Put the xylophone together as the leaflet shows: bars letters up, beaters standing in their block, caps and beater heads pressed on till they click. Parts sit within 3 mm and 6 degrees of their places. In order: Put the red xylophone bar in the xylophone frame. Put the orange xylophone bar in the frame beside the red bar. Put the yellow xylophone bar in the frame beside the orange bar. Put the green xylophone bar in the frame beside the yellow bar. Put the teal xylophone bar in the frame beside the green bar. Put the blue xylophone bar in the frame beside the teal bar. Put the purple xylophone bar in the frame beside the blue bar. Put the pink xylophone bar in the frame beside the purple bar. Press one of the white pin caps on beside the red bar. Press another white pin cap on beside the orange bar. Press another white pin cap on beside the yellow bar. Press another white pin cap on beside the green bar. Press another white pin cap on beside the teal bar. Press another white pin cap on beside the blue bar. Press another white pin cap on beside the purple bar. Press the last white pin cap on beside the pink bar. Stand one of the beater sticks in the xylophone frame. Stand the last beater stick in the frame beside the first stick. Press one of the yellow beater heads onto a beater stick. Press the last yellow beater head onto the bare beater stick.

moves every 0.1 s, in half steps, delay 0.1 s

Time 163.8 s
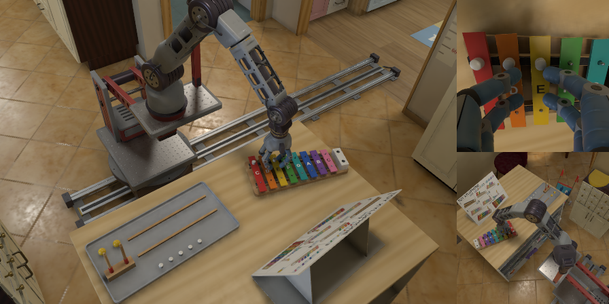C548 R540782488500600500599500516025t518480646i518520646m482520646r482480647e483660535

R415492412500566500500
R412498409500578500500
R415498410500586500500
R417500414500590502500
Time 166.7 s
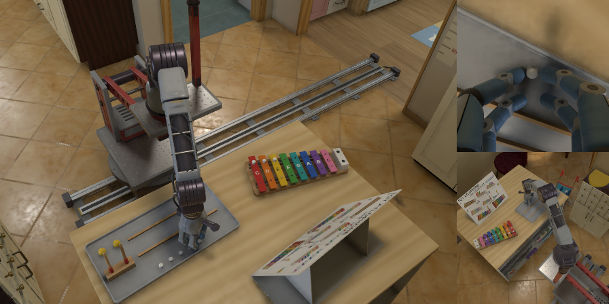C548 R474796419500600500456500410019t518482647i518517647m482517646r482483646e456680495

hold
Rr500498500
hold
Rt500504500i500497500m500497500r500503500
Rt500505500i500495500m500496500r500504500
Rt500506500m500495500r500504500
Rt500506500i500495500m500495500r500504500
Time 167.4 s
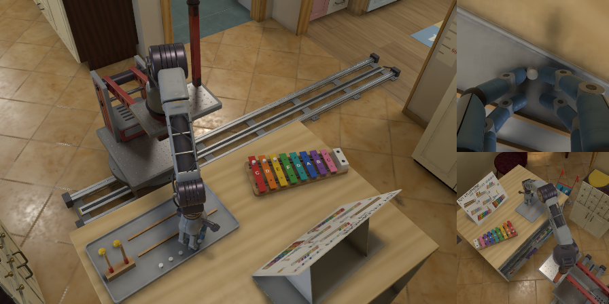C548 R474796419500600500456500410012t518486647i518514647m482514646r482485646e456680495

Rt500501500i500499500m500495500r500504500
Rm500495500r500504500
Ri500500499m500495500r500504500
Rm500495500r500504500
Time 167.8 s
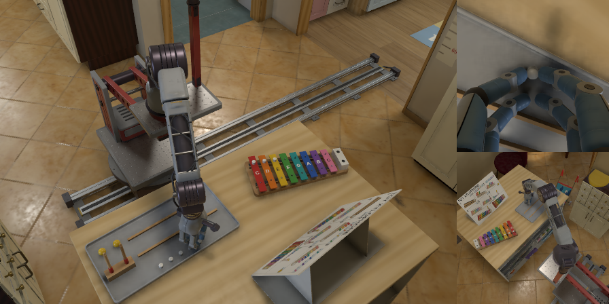C548 R474796419500600500456500410012t518487647i518514647m482508647r482490646e456680495

Rm500496500r500504500
Rr500505500
Rt500505498i500494498m500494498r500506498
Rt500514494i500481492m500482491r500517491
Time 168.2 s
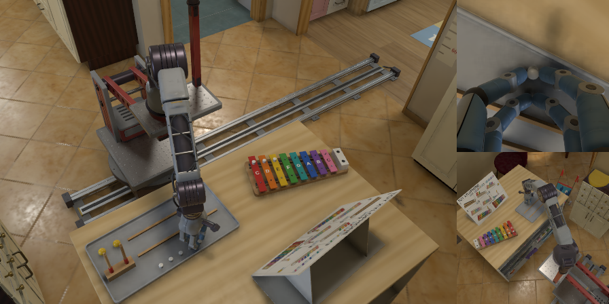C548 R474796419500600500456500410011t518488647i518514646m482505647r482493647e456680495

Rt500521489i500471485m500472482r500527483
Rt500522488i500469483m500470480r500529481
R503484505500498500500
R509450509500494500500
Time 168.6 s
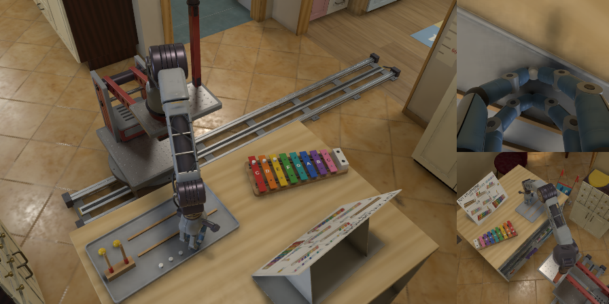C548 R474795420500600500457500410008t518490646i518513646m482504646r482494645e456679495

R525426524498480500500
R548424545500462500500
R572440564500446500500
R582464576500436500500
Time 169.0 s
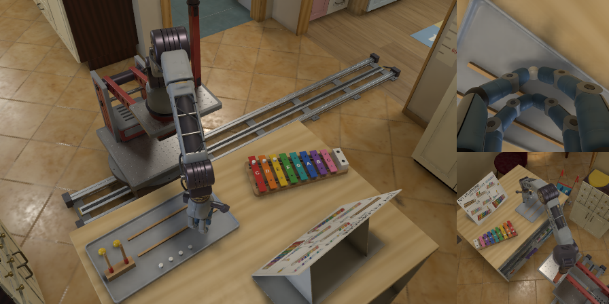C548 R484780429500600499481499402008t518490646i518513646m482504646r482494645e459669506

R588482583502430500500
R590492583502424500500
R592498583500418500500
R591500585500414500500
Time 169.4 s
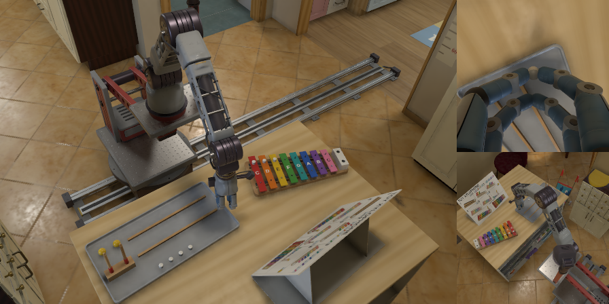C548 R505778449500600499545500411007t518490646i518513646m482504646r482494645e467663517

R589500585500414500500
R590500583500414500500
R590500583502414500500
R590500583502418500500
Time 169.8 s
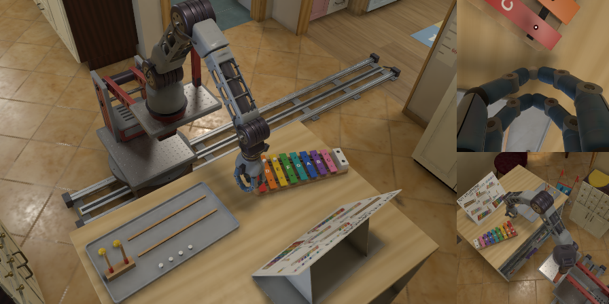C548 R525778467499600500590500456007t518490646i518513646m482504646r482494645e475661526

R589500585500422500500
R589500585500426498500
R590502583502434498500
R586506580502444500500
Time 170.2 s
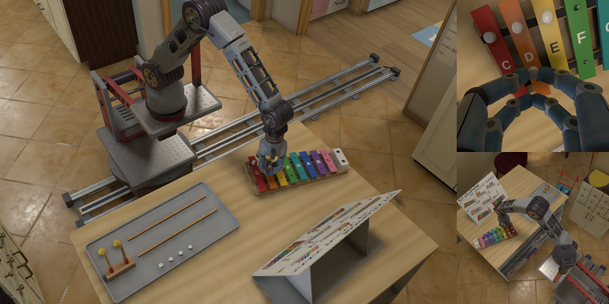C548 R544778486500600500600500508007t518490646i518513646m482504646r482494645e483661534

R575510571500460500500
R557514552500476498500
R534514531500488498500
R514508512
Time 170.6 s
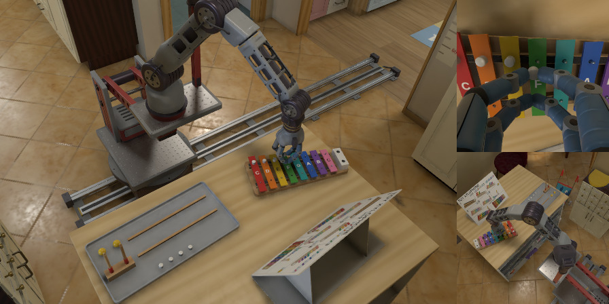C548 R554781495500600500597500524007t518490646i518513646m482504646r482494645e490663538

hold
R498500500
R498500500
R498504500t500520490i500469482
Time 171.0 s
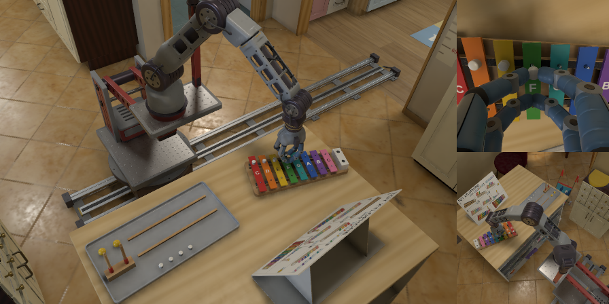C548 R555781496500600500597500524007t518490646i518513646m482504646r482494645e491663539

R498508500
R498514500
R500518500
R500520500
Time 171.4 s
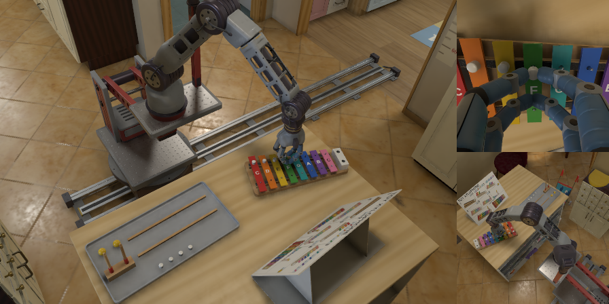C548 R554784496500600500597500524007t518489646i518512646m482504646r482494645e491664538

R500518500
R500514500
R500512500
R500510500
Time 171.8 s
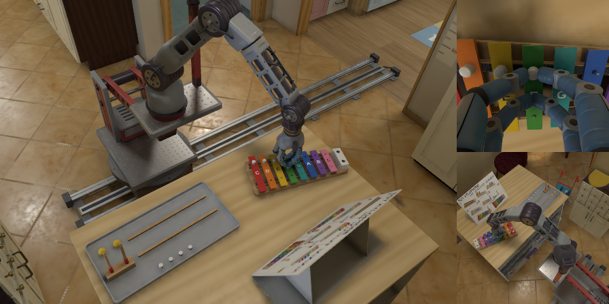C548 R554787496500600500597500524007t518489646i518512646m482504646r482494645e493666537

R500510500
R498512500
R498514500
R498514500
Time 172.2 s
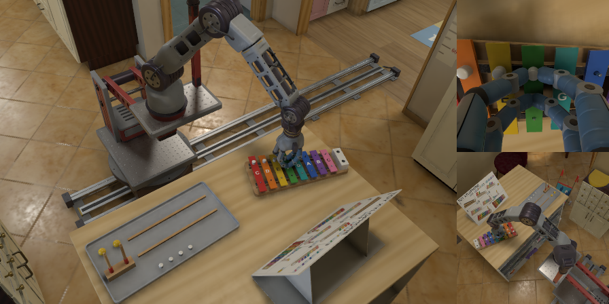C548 R555788495501600500597499524007t518489646i518512645m482504646r482494645e493666537

hold
R498512500
R498506500
R498502500
R498498500
R500498500
hold
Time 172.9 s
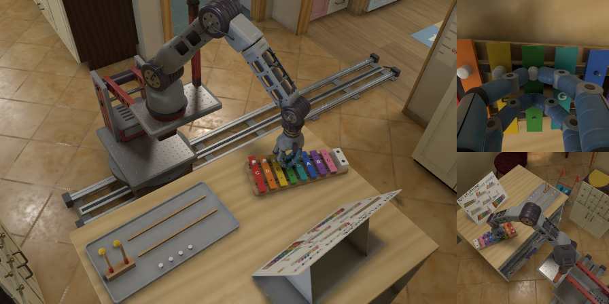C548 R555787495500600500597500524007t518489646i518512645m482504646r482494645e493666537

R498498500
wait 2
Rt500511495i500484493m500484492r500515492
Rt500499500i500499500m500499500r500501500
Ri500501500m500501500r500499500
Rt500499500
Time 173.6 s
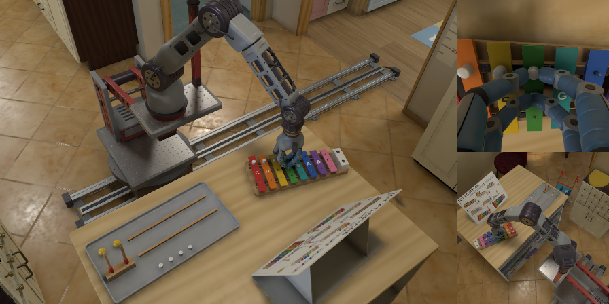C548 R554787495500600500597500524010t518488646i518515646m482505646r482493646e493666537

R500500500t500499500i500499499m500500499r500500499
Rt500499500i500499499m500500499r500500499
Rt500495500i500503500m500504500r500496500
Rt500492500i500508500m500512500r500489500
Ri500509500m500513501r500489501
Ri500505501
